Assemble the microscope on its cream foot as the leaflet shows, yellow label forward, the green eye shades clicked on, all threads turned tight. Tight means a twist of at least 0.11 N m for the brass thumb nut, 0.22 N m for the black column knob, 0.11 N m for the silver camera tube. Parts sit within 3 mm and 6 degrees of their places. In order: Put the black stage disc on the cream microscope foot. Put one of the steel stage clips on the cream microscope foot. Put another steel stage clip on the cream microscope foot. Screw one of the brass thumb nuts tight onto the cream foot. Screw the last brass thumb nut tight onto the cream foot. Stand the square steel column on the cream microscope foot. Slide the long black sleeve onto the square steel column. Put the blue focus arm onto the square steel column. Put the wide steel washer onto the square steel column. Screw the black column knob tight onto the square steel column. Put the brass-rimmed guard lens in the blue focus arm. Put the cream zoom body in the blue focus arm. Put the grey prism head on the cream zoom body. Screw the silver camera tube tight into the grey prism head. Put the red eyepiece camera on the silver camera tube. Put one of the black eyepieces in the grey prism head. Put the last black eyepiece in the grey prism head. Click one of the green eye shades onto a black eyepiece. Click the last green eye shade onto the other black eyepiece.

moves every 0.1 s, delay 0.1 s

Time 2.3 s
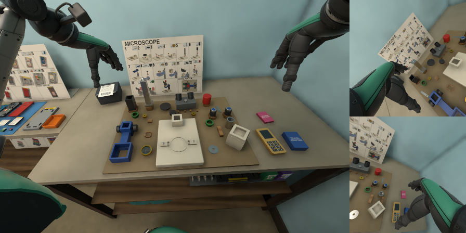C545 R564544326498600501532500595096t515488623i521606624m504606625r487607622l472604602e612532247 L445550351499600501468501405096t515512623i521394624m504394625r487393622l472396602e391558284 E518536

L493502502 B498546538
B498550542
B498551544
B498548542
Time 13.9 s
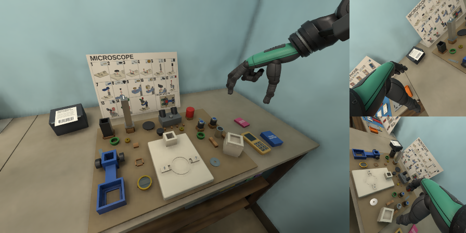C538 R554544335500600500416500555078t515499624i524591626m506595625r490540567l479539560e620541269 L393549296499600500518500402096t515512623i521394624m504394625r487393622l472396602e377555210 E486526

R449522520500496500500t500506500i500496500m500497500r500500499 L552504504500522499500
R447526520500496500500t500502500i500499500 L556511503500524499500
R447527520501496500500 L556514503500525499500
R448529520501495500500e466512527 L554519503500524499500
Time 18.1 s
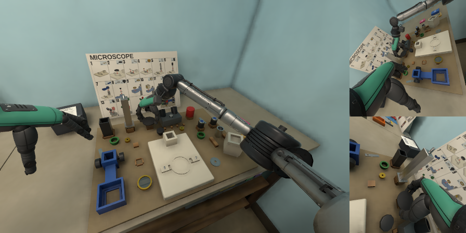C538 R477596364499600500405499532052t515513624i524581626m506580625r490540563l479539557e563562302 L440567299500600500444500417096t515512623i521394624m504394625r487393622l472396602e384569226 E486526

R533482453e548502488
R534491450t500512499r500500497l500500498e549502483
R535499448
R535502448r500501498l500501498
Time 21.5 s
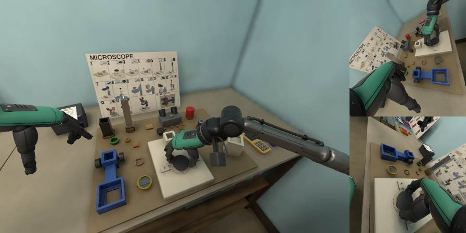C538 R511598314500600500405500532052t515513624i524580626m507580625r490543556l478541551e612561275 L440567299500600500444500417080t515512623i517394624m504441608r487437614l474423609e384569226 E486526

Lm501504484l502511465
Ll500499484
Rt502513499 Lr500500498
Rt501506500i500497500m500497500 L500499499t500495501i500505501r500500499l500500497
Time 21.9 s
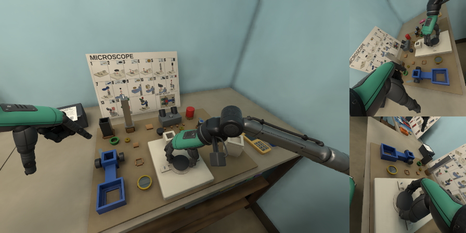C538 R511598314500600500405500532052t515513624i524580626m507580625r490543556l478541551e612561275 L440567299500600500444500417072t515512623i515395624m506456575r490460567l479461562e384569226 E486526

Rt499500500i500499500m500499500 L500497499t500489502i500511502
R500499499t499499500i500501500m500501500 L500495501500501500500t500488501i500512501
Rt500499500i500502500m500502500 L500493503t500489499i500513494
R500495499t500499500i500503500m500503500 L500495507500502500500t500490493i500511489
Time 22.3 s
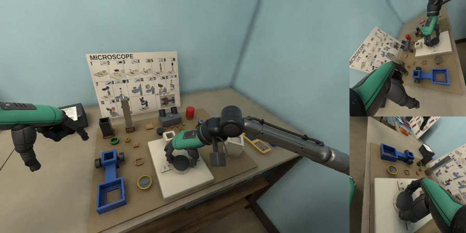C538 R511598314500600500405500532054t514511625i524581626m507580626r490543556l478541551e612561275 L440566299500600500443500418057t515502625i515405626m506456574r490460566l478461559e384568227 E486526

R501487500t500498500i500503500m500503500 L499500511500503500500t500489487i501511483
R508477504t500496500i500505500m500505500r500498504l500499502 L498506514500504500500t501490484i501510488
R519468510500499500500r500499503l501497503 L498511516500504500500t501491488i501511494
R532463517r500498507l500498505 L498515517501505500500t501488494i501510499
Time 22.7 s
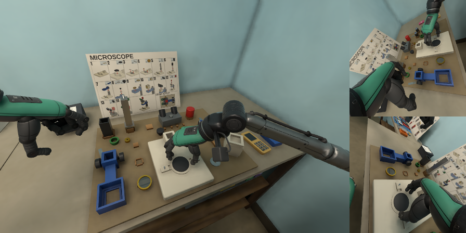C538 R512593314500600500405500532061t514509625i524585626m507584626r490542557l478541552e612559276 L440565304500600499440500420033t516487612i516422609m506456574r490460566l478461559e386569231 E486526

R542462522500498500500 L499518517501506500500t501490498i501505500
R549465526500498500500r500500504l501500503 L499520517501506500500t501490500i501505500
R551468528500498500500r500500502l501500502 L498522517500505500500t499502500i500502499
R552471529500498500500r500500502 L498523516500505500500t499497498i501509496m500500497r500500497l501499498
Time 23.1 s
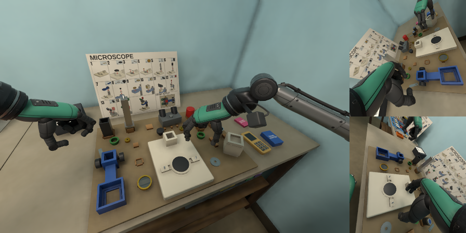C538 R528578324500600500404500529065t515507625i524587626m507587626r490541564l478539557e618550270 L439573311500600500434500425016t517474606i517432608m506456574r490460566l478461559e388571233 E486526

R553474529499498500500l500500502 L498523516501506500500t500502500i500502500m500501500r499500500l501500500
R554477529499498499500 L499523515501506500500t501498500m500500501r500500501l500500501
R555479529500498499500 L498523514501505500500t501499500i500500501m500500501r500500501l500500501
R553485528500498499500 L499523514501505500500t501490497i502509497m500500498r500500498l500499498
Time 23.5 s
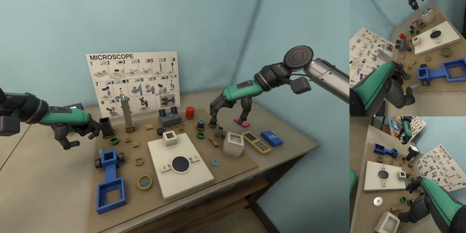C538 R551567336500600500404500527065t515507625i524587626m507587626r490541566l479539559e620546268 L439582319500600500428500431013t517474606i518436607m506457574r490460566l479461559e391574235 E486526

R549492526500498499500 L498524513500506501500t500499500i500501500m500499500r499500500l501500500
R538501520500498499500e493502511 L499523511500506500500t500500501i499496501m500500501r500500501l500500501
R523508512 L499522509501505500500
R510510505 L499519507501504500500t500501501
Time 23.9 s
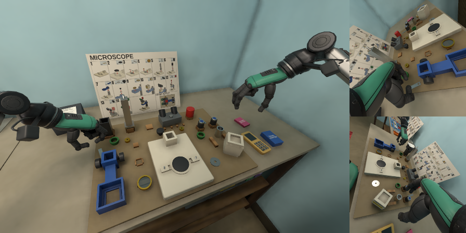C538 R571563347499600500403499524065t515507625i524587626m507587626r490541566l479539560e618546271 L438593325500600499422500437009t518470606i518438607m506456574r490460566l479461559e394577238 E486526

R503506501 L499517505500503500500
L500514503500503500500
R500500499 L500512501
L500509500
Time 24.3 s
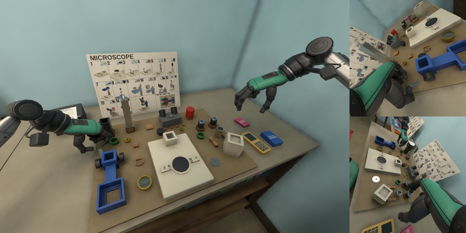C538 R574565349500600500403500523065t515507625i524587626m507587626r490541566l479539560e618547271 L438600328500600500419500442011t518471606i518435607m506457574r490460566l478461560e396579239 E486526

L500506499
L500503499
hold
hold
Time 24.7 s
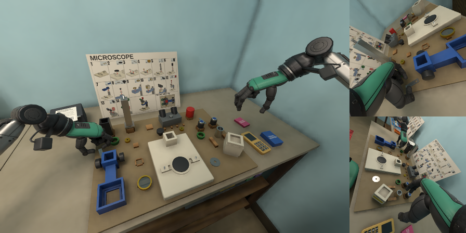C538 R573565349500600500403500523065t515507625i524587626m507587626r490541566l479539560e618547271 L438603328500600500418500442011t518471606i518435607m506457574r490460566l478461560e396580238 E486526

hold
L500499499500501500500
hold
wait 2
L502505499501500500500
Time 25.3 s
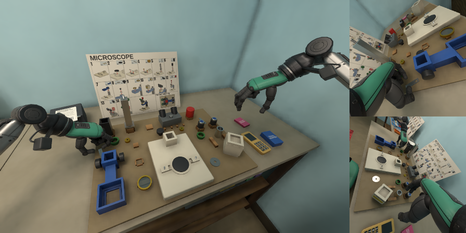C538 R573565349500600500403500524065t515507625i524587626m507587626r490541566l479539560e618547271 L438603328500600500418500443011t518471606i518435607m506457574r490460566l478461560e396580238 E486526

L503511499501500501500
L503515499501501501500
L502514499t500497500i500502501
L501508498t500495500i500504501
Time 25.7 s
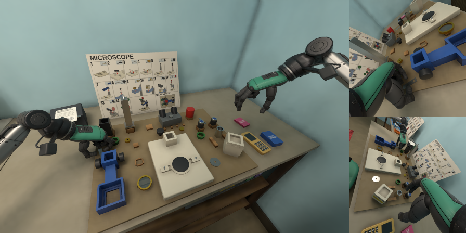C538 R573565349500600500403500524065t515507625i524587626m507587626r490541566l479539560e618547271 L438607328499600501418500443011t518471606i518435607m506457574r490460566l478461560e397581238 E486526

L500502499i501505500
Li501505500
Li501505500
Lt500499500i500505500
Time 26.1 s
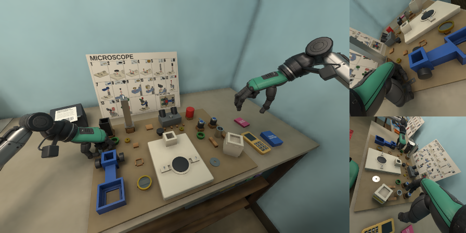C538 R573565349500600500403500524065t515507625i524587626m507587626r490541566l479539560e618547271 L439609328499600501417500444004t518466607i518439608m506457574r490460566l478461560e397582237 E486526

Lt500498500i500505500
Lt500497500i500505500
Lt500501500i500501500
Lt500499498i500502498m500500499r500500499l501500499
Lt501496497i501505497m500500497r500500497l501500497
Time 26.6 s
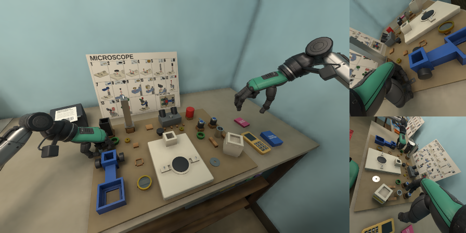C538 R573565349500600500403500524065t515507625i524587626m507587626r490541566l479539560e618547271 L439609328499600501417500444001t517465607i518442608m506457574r490460566l478461560e397582237 E486526

Lt501495497
L499501498m500500497r500500497l501500497
Lt500494497i501506498m500500497r500500497
Lm500500497r500500497l500500498
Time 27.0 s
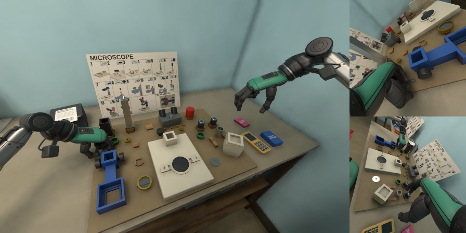C538 R573565349500600500403500524065t515507625i524587626m507587626r490541566l479539560e618547271 L439609328499600501417500444001t518466606i519443607m506457571r490460563l479461557e397582237 E486526

Lm500500497r500500497l500500498
hold
Lt501494497m500500497r500499497l500499498
hold
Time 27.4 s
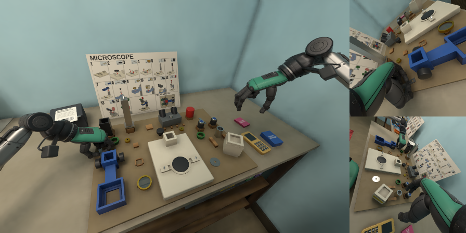C538 R573565349500600500403500523065t515507625i524587626m507587626r490541566l479539560e618547271 L439609328499600501417500444001t517466606i518443608m506457567r490460560l479461554e397582237 E486526

L499501499m500500497l500499498
Lm500499498r500499498
L499500499
L499498499
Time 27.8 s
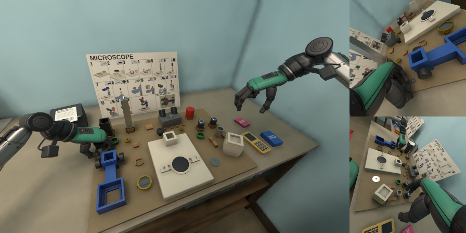C538 R573565349500600500403500524065t515507625i524587626m507587626r490541566l479539560e618547271 L439609328499600501417500444002t518466606i518443608m506456564r490459557l478459552e397582237 E486526

L499491499500501500500m500499499r499498499l500499499
L501481500500503500500
L504466503500510500500
L509455507500518500500
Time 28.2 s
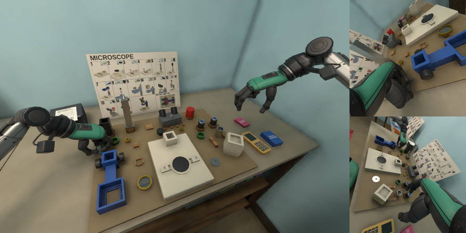C538 R573565349500600500403500524065t515507625i524587626m507587626r490541566l479539560e618547271 L439604328499600501416500447002t518466606i518443608m506455563r490457556l478458551e397581238 E486526

L517448513500526500500
L525447519500531500500
L536453524500533500500
L546464525500533500500
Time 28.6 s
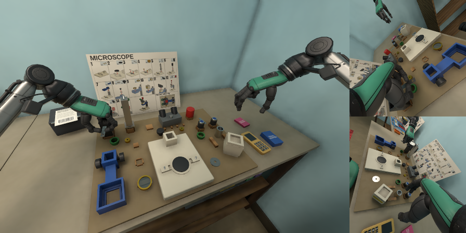C538 R573565349500600500403500524065t515507625i524587626m507587626r490541566l479539560e618547271 L447582335499600501401499483002t518466606i518443608m506455563r490457556l478458551e404570256 E486526

L556477521500532500500
L561489514500532500500e553455536
L563502501500532500500e546461524
L559510488501532500500e540474515
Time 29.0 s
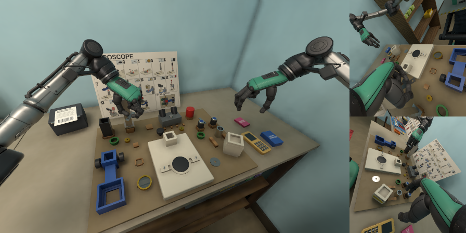C538 R573565349500600500403500524065t515507625i524587626m507587626r490541566l479539560e618547271 L471574342499600500405499531002t518466606i518443608m506455563r490457556l478458551e425552275 E486526

L553518475501532499500e530491507
L547522465501532499500e518501503
L539526456500532500500e507506500
L532529451500531500500e501509499
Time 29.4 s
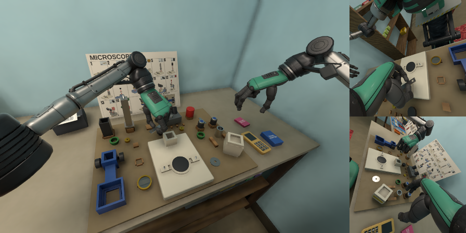C538 R574565349500600500403500524065t515507625i524587626m507587626r490541566l479539560e618547271 L492582331499600502430498571002t518466606i518443608m506455563r490457556l478458551e438546279 E486526

L524529453499528499500e499512497
L518527458499524499500e499508498
L510523470499515499500e498506499
L504517483500507500500
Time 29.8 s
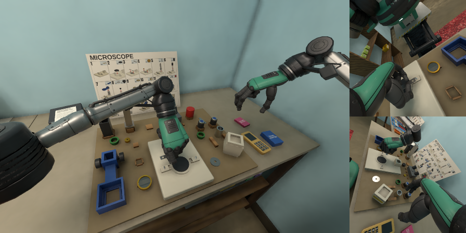C538 R573565349500600500403500524065t515507625i524587626m507587626r490541566l479539560e618547271 L501594313499600502463498593002t518466606i518443608m506455563r490457556l478458551e438549279 E486526

L501510492500502500500
hold
Lt500494498i501507496
hold
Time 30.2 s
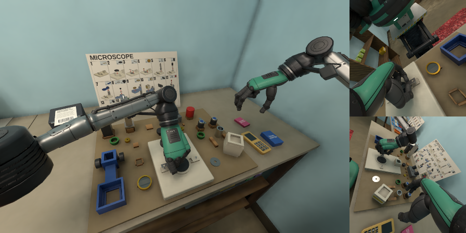C538 R573565349500600500403500524065t515507625i524587626m507587626r490541566l479539560e618547271 L502598310499600502466498594002t518466606i518443608m506455563r490457556l478458551e437551278 E486526

hold
hold
hold
L500501499500499499500
